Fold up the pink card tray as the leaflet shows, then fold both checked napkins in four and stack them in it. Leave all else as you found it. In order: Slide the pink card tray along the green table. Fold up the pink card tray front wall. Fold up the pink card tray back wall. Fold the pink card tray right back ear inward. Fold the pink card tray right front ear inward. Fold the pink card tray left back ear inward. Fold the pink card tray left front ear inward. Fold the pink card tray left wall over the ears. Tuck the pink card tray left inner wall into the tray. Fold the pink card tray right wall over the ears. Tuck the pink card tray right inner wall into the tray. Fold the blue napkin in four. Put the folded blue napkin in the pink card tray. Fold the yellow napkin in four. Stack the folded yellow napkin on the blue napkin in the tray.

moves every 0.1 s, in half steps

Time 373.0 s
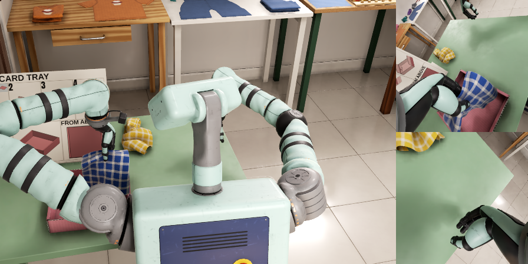C534 R526724574513570430488571569018t513524605i518555605m503554606e575683535 L444693505497589455492455411001t512466602i517453604m503453604e389641453

L475498467490484501500e486522484
L476498469490482501500
L474500469488482502500
L476502469486484500500
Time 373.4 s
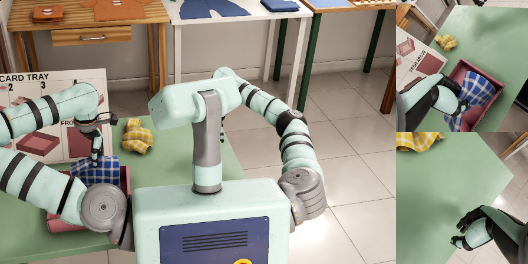C534 R526724574513570430488571569018t513524605i518555605m503554606e575683534 L438694499502586449503449414001t512466602i517453604m503453604e386646448

L478504471486484500500
L480512470486484500500
L482518472486486500500
L490512483490492499500
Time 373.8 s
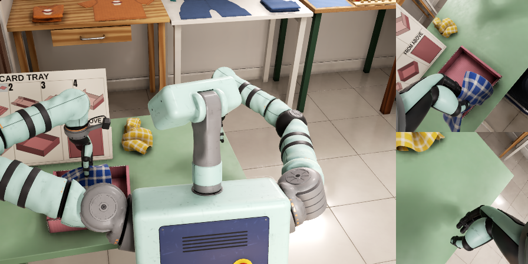C534 R526724574513570430488571569018t513524605i518555605m503554606e575683535 L433697492510579440513439422001t512466602i517453604m503453604e384651443

hold
hold
hold
hold
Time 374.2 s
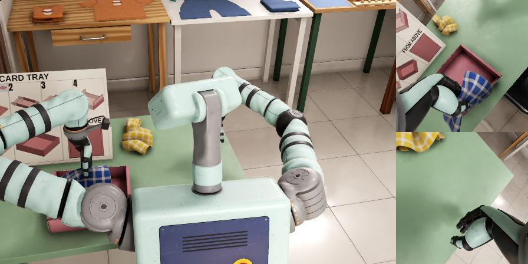C534 R526724574513570430488571569018t513524605i518555605m503554606e575683535 L433697492510579439513438422001t512466602i517453604m503453604e384651443

hold
hold
hold
hold
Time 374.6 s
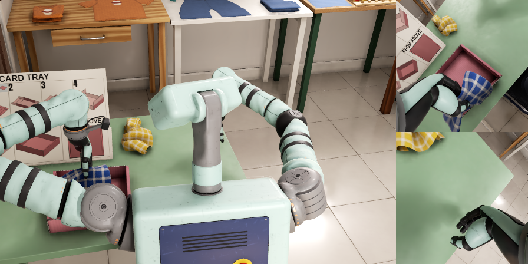C534 R526724574513570430488571569018t513524605i518555605m503554606e575683535 L433697492510579439513438422001t512466602i517453604m503453604e384651443

hold
hold
hold
hold
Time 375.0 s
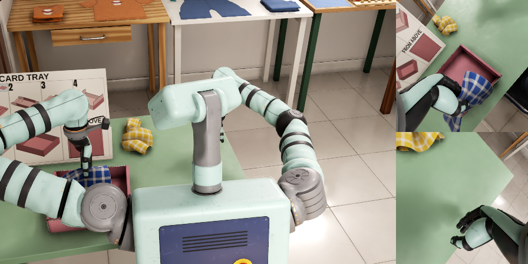C534 R526724574513570430488571569018t513524605i518555605m503554606e575683535 L433697492510579439513438422001t512466602i517453604m503453604e384651443

hold
hold
hold
hold
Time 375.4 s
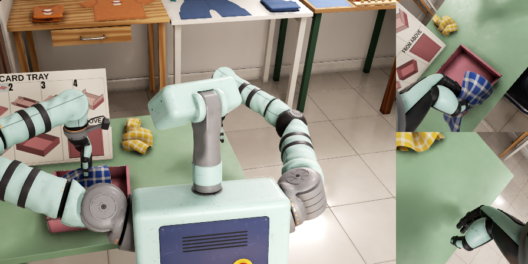C534 R526724574513570430488571569018t513524605i518555605m503554606e575683535 L433697492510579439513438422001t512466602i517453604m503453604e384651443

hold
hold
L501508496492500499500
L503520492483500496500
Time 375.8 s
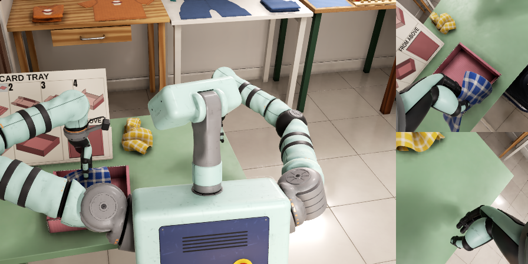C534 R526724574513571430488571570018t513524605i518555605m503554606e575683535 L433699492511576436513435425001t512466603i517453604m503453604e384651444

L503522494481500497500
L503522495481500497500
L501522496484498498500
L501522496488498498500
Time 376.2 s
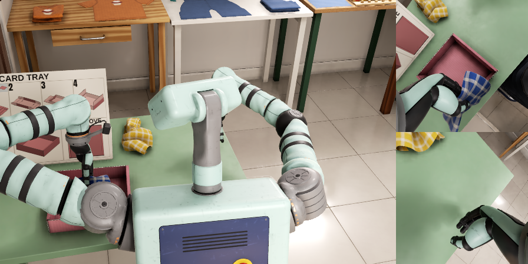C534 R526724574513570430488571569018t513524605i518555605m503554606e575683535 L433705491513566426512425435001t512466603i517453604m503453604e385650448

L502524500490500497500
L500524502490500497500
L501522504490500499500
L501522506492500499500
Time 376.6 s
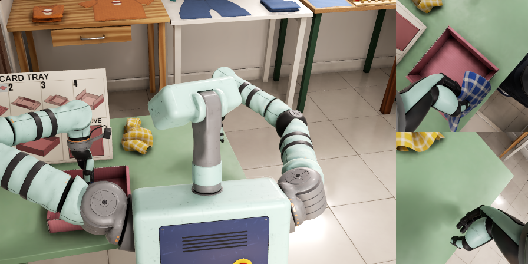C534 R526724574513570430488571569018t513524605i518555605m503554606e575683535 L433710492514559421510419442001t512466603i517453604m503453604e385649453

L501520508492500499500
L499516508494500499500
L498516512494500499500
L498514514494500499500
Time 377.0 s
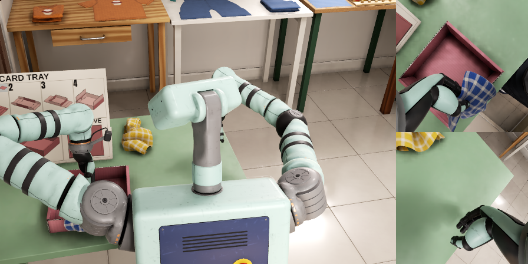C534 R526724574513571430488571570018t513524605i518555605m503554606e575683535 L433715494514554417509416447001t512466603i517453604m503453604e387649459

L499512518496500499500e513494533
L499510520496500501500
L500504512498500500500
hold
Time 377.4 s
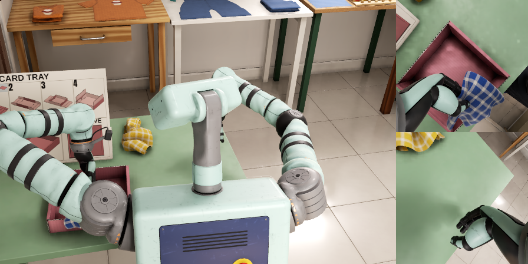C534 R526724574513570430488571569018t513524605i518555605m503554606e575683535 L432717498515551415509414449001t512466603i517453604m503453604e389649464

hold
hold
hold
hold
L501502506498500500500
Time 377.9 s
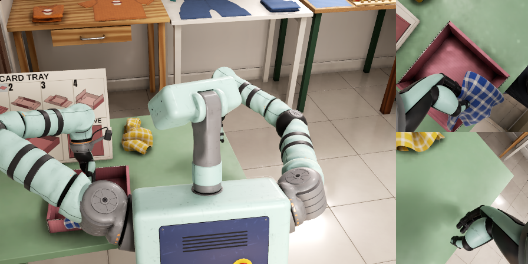C534 R526724574513570430488571569018t513524605i518555605m503554606e575683535 L432717498515552416509414449001t512466603i517453604m503453604e389649464

L498508514496500499500
L498510516494500499500
L498512516
L498510514496500501500
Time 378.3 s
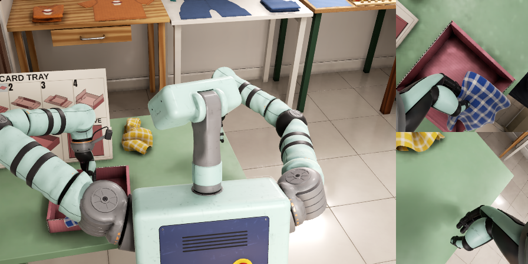C534 R526724574513570430488571569018t513524605i518555605m503554606e575683535 L432720502515548414508412452001t512466603i517453604m503453604e390649469

L498510514496502501500
L500510514496500499500
L500512514
L498512514498500500500
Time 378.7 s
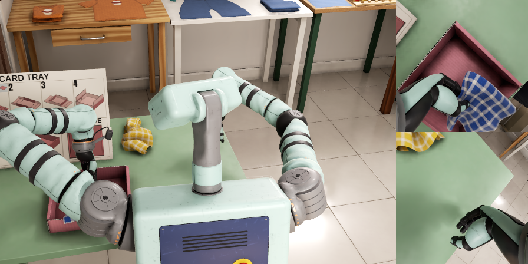C534 R526724574513570430488571569018t513524605i518555605m503554606e575683535 L431723505516545412508411456001t512466603i517453604m503453604e392651474

L498512514498500500500
L498512512498500500500
L498512512498500500500
L500512512496500501500
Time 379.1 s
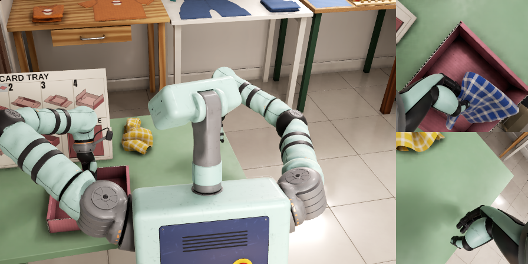C534 R526724574513570430488571569018t513524605i518555605m503554606e575683535 L430726509516543411508410458001t512466603i517453604m503453604e394653478

L500512512
L500514512498500498500
L499514510
hold
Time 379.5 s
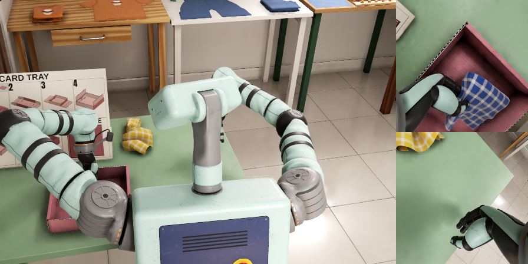C534 R526724574513570430488571569018t513524605i518555605m503554606e575683535 L430730512516541410507409460001t512466603i517453604m503453604e396655482

L500500500
hold
hold
L502494500
L502492500498502502500t502495499i500503499m500500499
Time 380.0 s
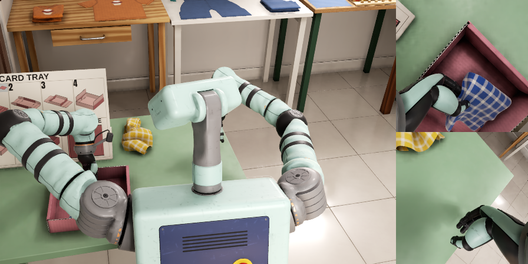C534 R526724574513570430488571569018t513524605i518555605m503554606e575683535 L430730512516541410507409460001t512466603i517453604m503453604e396655483

L502490500500502502500t501507501i500494501m500493501
L500490502504500501500t501515502i500488501m500488501
L500490502t500516502i500487501m500489501
L500488502504500499500t500510501
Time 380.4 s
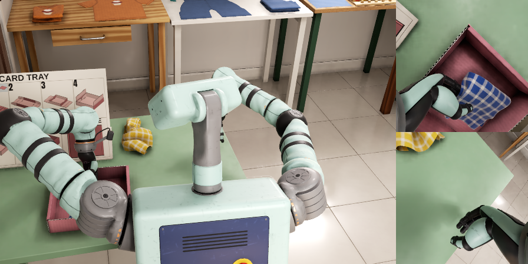C534 R526724574513570430488571569018t513524605i518555605m503554606e575683535 L430729513515542411508409458023t513478604i517443605m503442605e396654482

L501488504506500501500i500497500
L501488506
L499486508504500501500
L499484510506500501500
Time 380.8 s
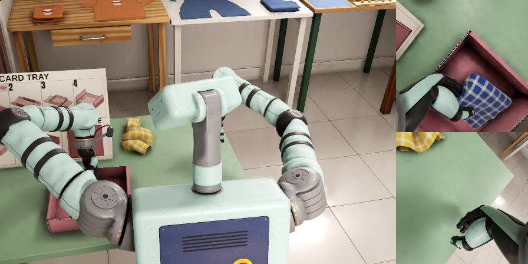C534 R526724574513570430488571569018t513524605i518555605m503554606e575683535 L429727515515546412508411455029t513481605i517440605m503440605e396653482

L500480512506500501500
L498480512506500501500
L499486508
L500494502502500500500
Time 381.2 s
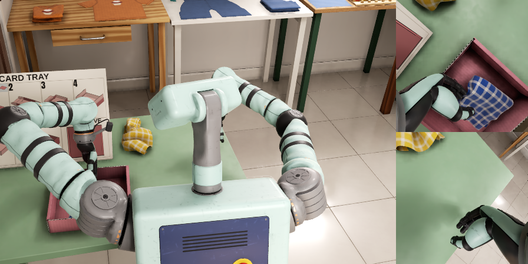C534 R526724574513570430488571569018t513524605i518555605m503554606e575683535 L429724518514549414509413452029t513481605i517440605m503440605e396652481

L502496498
hold
hold
hold
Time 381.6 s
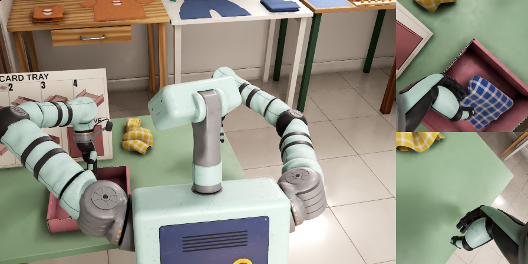C534 R526724574513570430488571569018t513524605i518555605m503554606e575683535 L429724518514549414508413451029t513481605i517440605m503440605e396652481

L502486502510508503500t500505500i500495500m500495500
L503476506523518503500t500511500i500489500m500490500
L503472506525520503500
L503474504522520501500m500494500
